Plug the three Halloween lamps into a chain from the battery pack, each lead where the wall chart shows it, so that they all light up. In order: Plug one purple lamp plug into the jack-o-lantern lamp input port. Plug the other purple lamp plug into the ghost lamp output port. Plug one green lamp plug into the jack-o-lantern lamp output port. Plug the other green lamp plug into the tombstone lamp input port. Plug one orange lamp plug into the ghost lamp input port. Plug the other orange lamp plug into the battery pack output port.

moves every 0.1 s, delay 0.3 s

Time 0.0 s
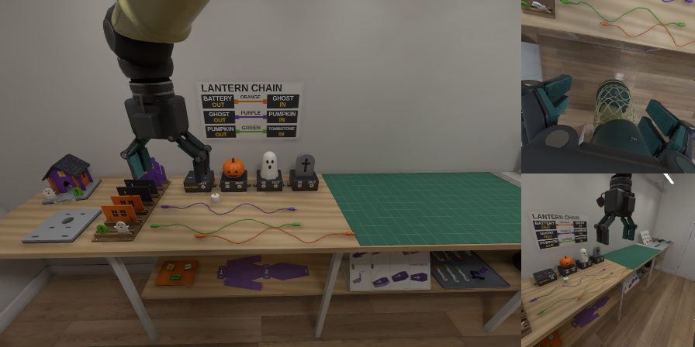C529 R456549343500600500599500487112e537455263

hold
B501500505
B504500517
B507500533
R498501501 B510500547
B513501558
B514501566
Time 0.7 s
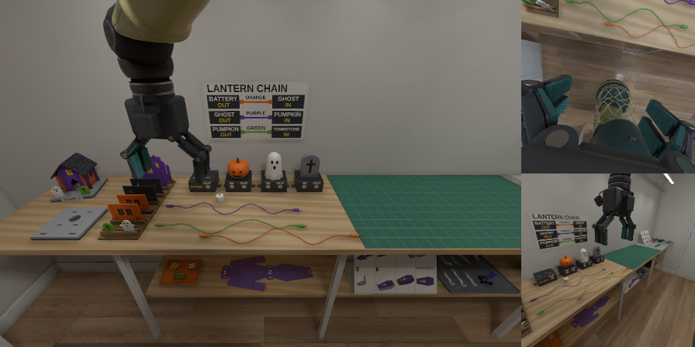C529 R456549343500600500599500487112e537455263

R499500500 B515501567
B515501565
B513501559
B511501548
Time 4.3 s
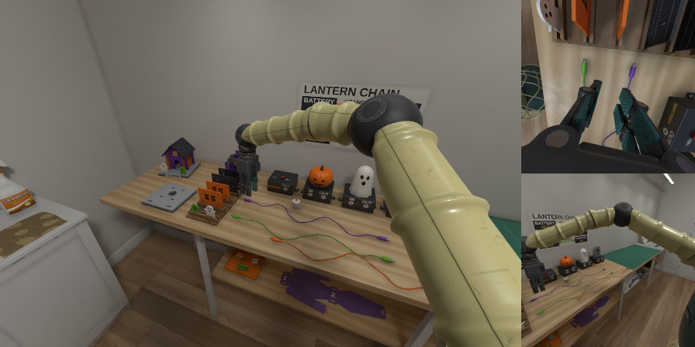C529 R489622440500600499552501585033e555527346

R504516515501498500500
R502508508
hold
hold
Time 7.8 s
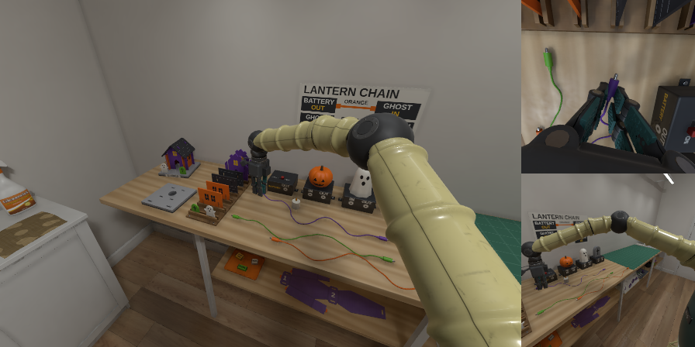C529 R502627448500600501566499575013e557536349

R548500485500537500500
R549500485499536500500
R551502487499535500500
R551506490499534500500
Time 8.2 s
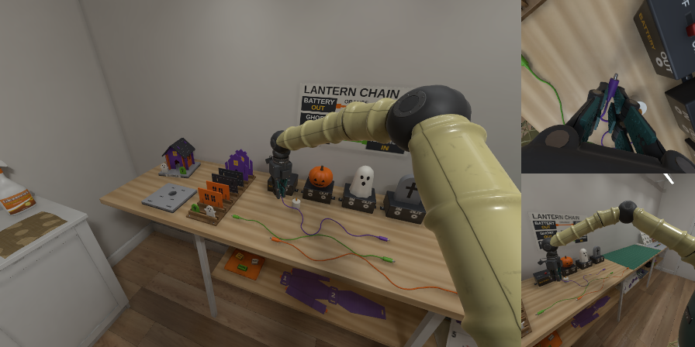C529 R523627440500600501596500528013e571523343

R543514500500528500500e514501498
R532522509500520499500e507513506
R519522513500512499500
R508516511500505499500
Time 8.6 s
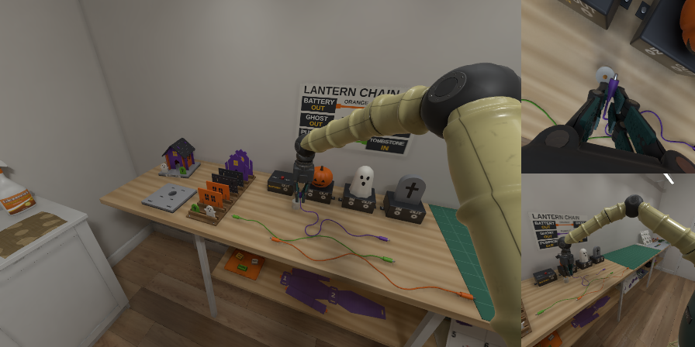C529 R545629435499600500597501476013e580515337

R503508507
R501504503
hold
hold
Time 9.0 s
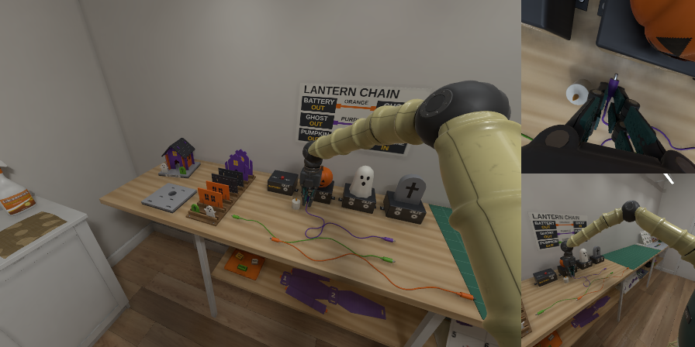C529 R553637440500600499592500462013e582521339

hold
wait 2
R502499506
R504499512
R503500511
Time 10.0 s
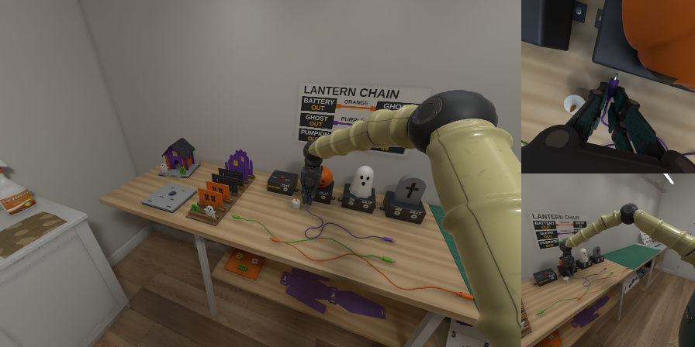C529 R554638444500600500592500462013e581525342

R504500511
R503500509
hold
R501500502502500500500
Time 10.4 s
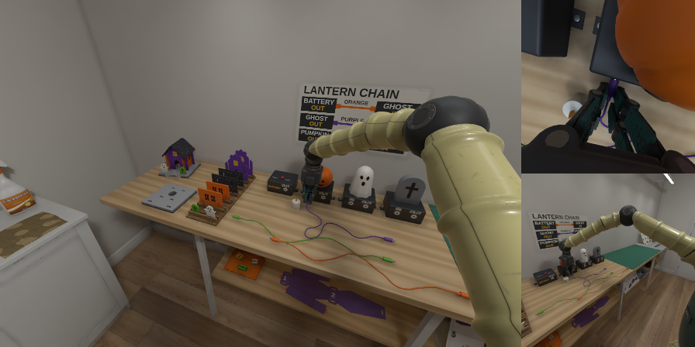C529 R555638447500600499592500462013e580528343

R500499499
R499499499
R499499499
hold
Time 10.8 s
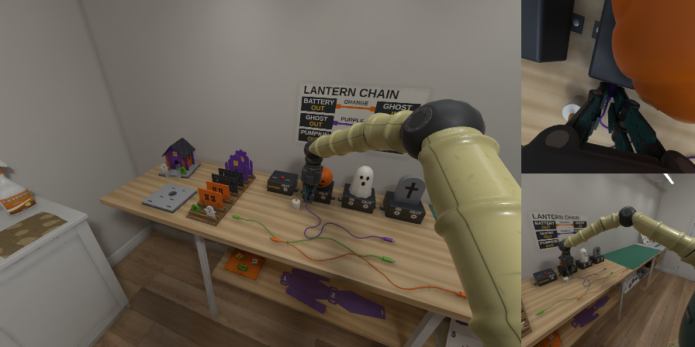C529 R556638448500600499592500462013e580528344

hold
R499499499500500500510
R499499499500500500508
hold
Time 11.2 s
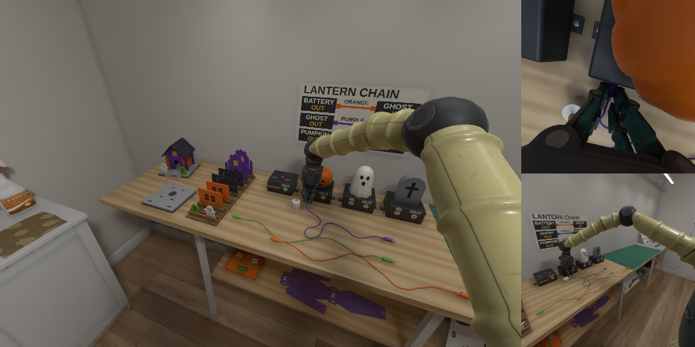C529 R556638447500600500592500462013e580527343

hold
hold
hold
R497483491500501500500
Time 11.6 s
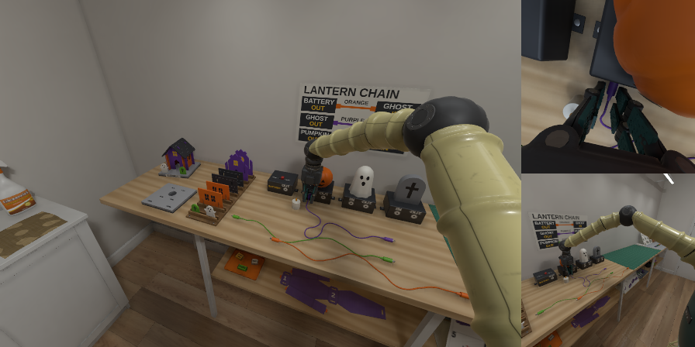C529 R555638447500600500592500462021e580527343

R497468480500504500500e507469483
R512469467500515500500
R531483458500526500512
R543493459500533500500
R545498464499536501500
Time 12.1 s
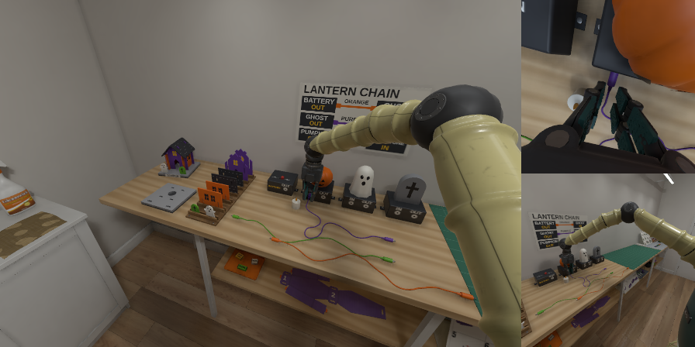C529 R555629441500600500590500457021e583516336

R543499467499538501500e512476479
R541499469499538500500e508478480
R541499469499538499500e504480482
R541500468499538499500
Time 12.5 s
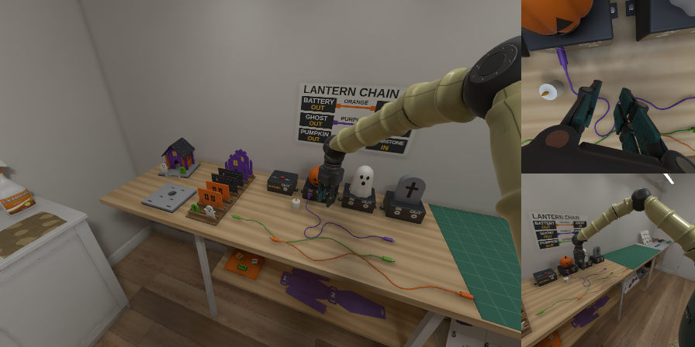C529 R573627424499600501558501419033e589501325

R542502467500537500500
R543505466500535500500
R540508468499529500500
R534511472499522500500
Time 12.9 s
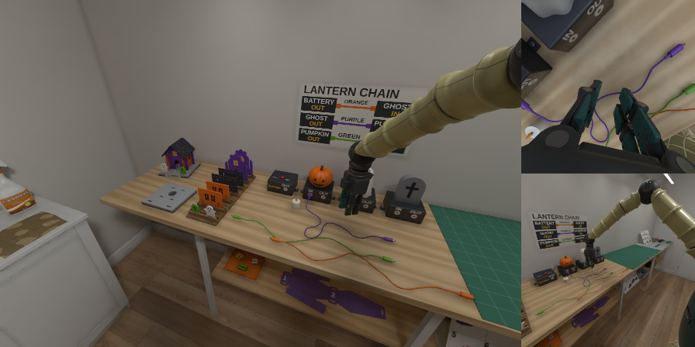C529 R588627412500600500511500401033e591495318

R525512478499513499500
R516510484500506499500e507500497
R508506492
hold
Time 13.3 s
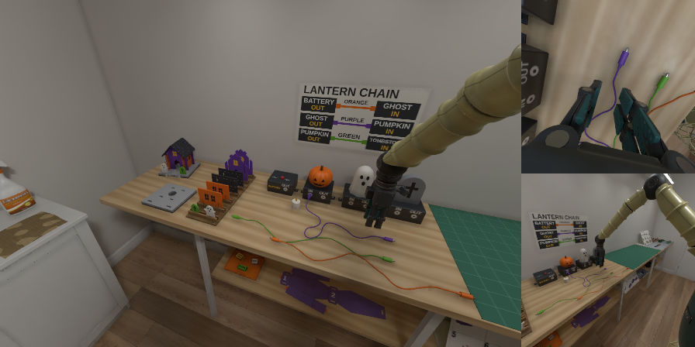C529 R605630398499600500466500406033e593490313

hold
hold
hold
R506511500500500500492
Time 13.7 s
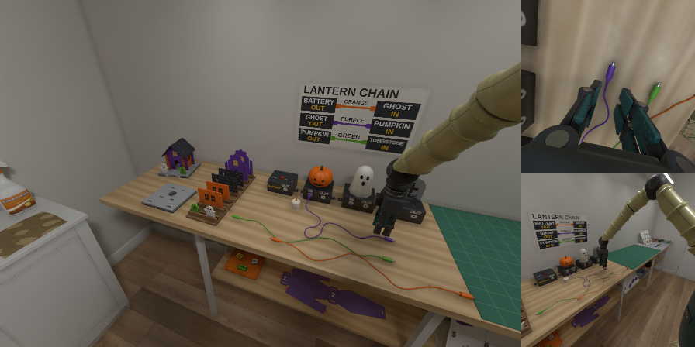C529 R610633394500600501461500408033e595490312

R511522500
R510525501
R506520501
R502513500
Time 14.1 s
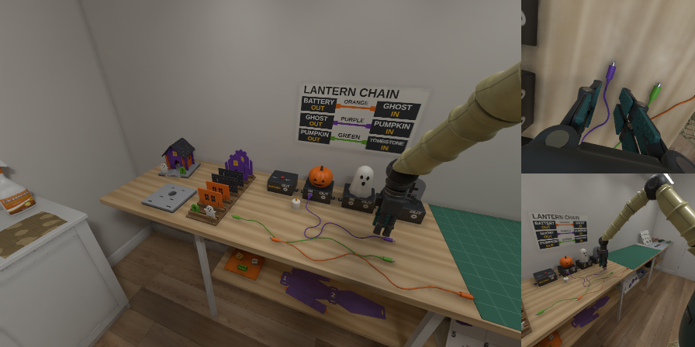C529 R611635394500600501461500408028e596491313

R500509499
hold
hold
R500502500500501500476
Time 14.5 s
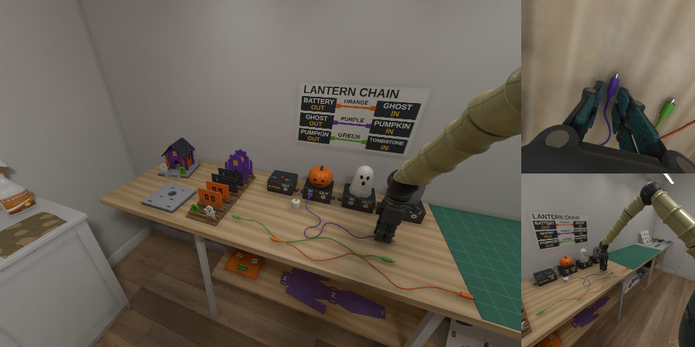C529 R614644394500600500461500408025e598497317

hold
hold
hold
hold
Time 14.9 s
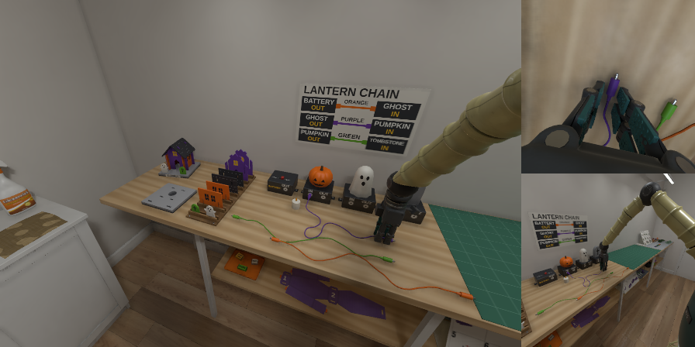C529 R614645394499600500461500408021e598497317

hold
R498483502500496500500e502492491
R497465505500490500500e503484483
R495461507500479500500e509486482
R494469509500468500500e517494485
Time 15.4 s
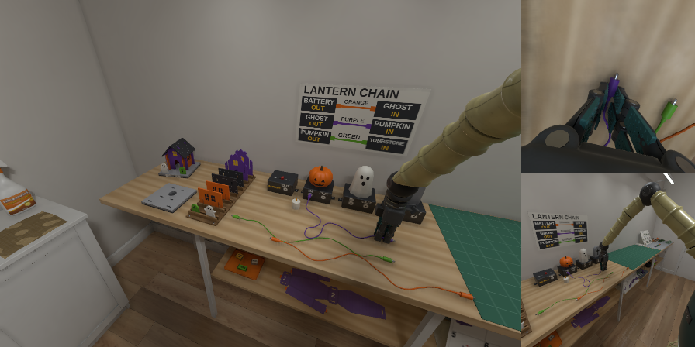C529 R614643394499600500463500407012e598496316

R494479513499462500500e521502490
R492486516499462500500e521508496
R490494517500462500500e520513501
R490499519500462500500e519517505
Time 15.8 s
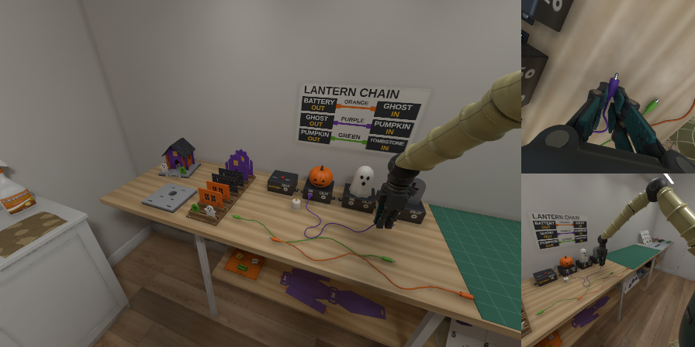C529 R612629398500600500498500400013e602492310

R492504520500462500500e519521508
R496510520500462500500
R499515521501462501500
R501517521501464501500
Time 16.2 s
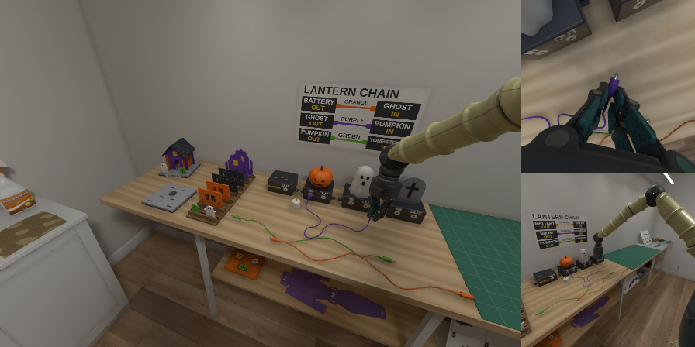C529 R608627406500600499554499416013e610497310

R503517518501476500500
R504515514501488500500
R502509508
R501504503500499499500
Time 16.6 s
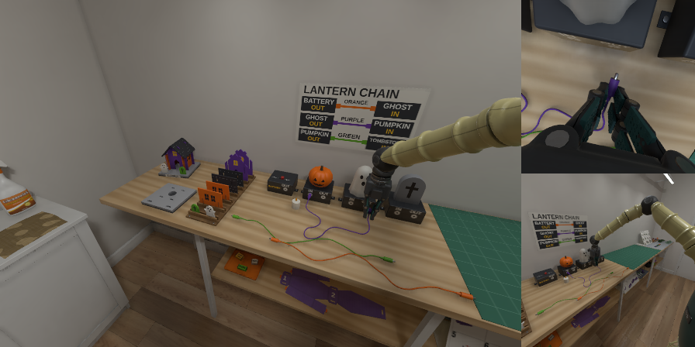C529 R608634415499600499590500456013e618509315

hold
R499499500
hold
hold
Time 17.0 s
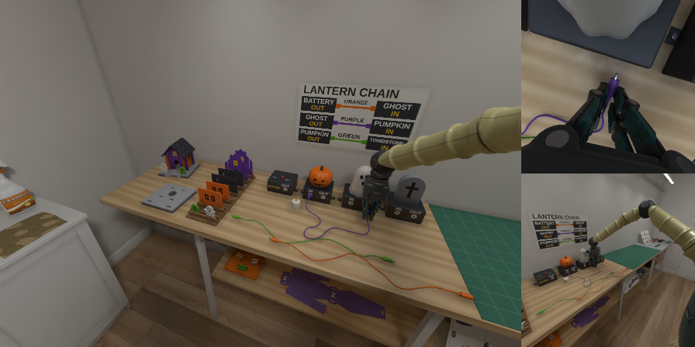C529 R609638418500600500592500462013e618514319

R500500505e503506502
R499500510e502508504
R500501510e499507505
R501501507e499504503
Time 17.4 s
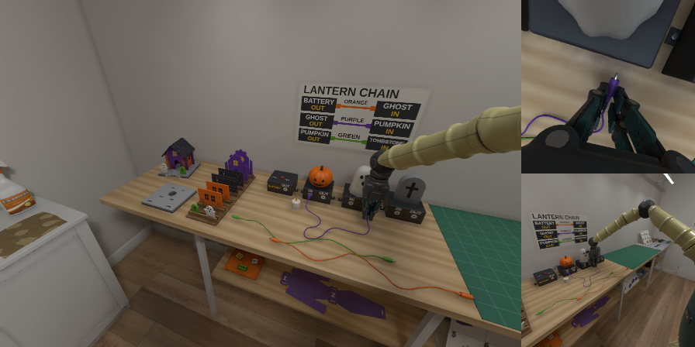C529 R609638418500600500592500462013e618514319

R502499506501500501500e500504502
R503499506e499504503
R503500508e499505504
R504500510e498505505
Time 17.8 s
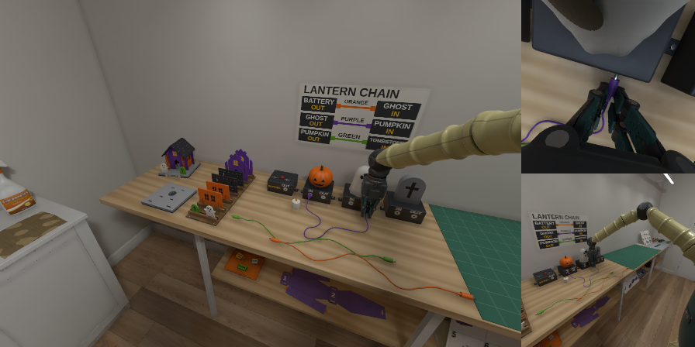C529 R610638422500600500592500461013e619518321

R503500509e499504504
R502500506501500499500e499502502
R500500502
R499500499
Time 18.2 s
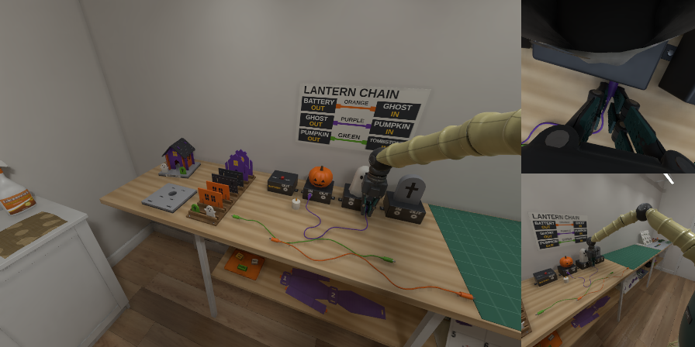C529 R611638425499600499592501462013e618519322

hold
R499499499
R499499499
hold
